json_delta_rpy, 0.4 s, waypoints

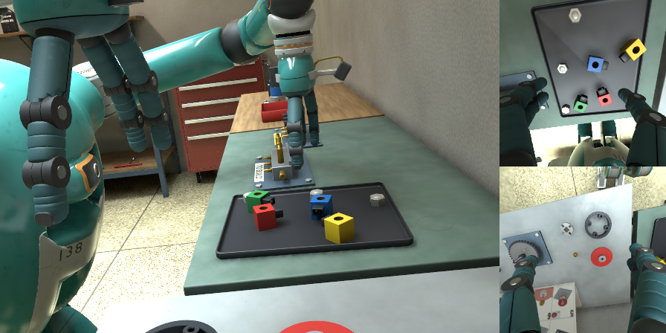R 408 -328 238, 0 0 -100, 0 100 0, 126, tips 0 -75 146, 12 74 147, -12 74 147. L 511 95 117, -1 0 -100, -8 -100 0, 102, tips 0 61 146, 12 -58 147, -12 -58 147. Base. Camera 574 -616 317, -20 93 -30, 98 17 -13

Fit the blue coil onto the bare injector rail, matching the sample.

{"left": {"position": {"x": 20.8, "y": -31.8, "z": -27.6}, "rotation": {"roll": 0.2, "pitch": -0.3, "yaw": -5.1}, "grip": 0.60, "thumb": {"thumb_x": 0.0, "thumb_y": -10.8, "thumb_z": 0.1}, "index": {"index_x": 0.0, "index_y": 18.1, "index_z": 0.0}, "middle": {"middle_x": 0.0, "middle_y": 18.1, "middle_z": 0.0}}, "base": {"forward": -0.1, "left": 0.2, "turn_left": 0.0}}
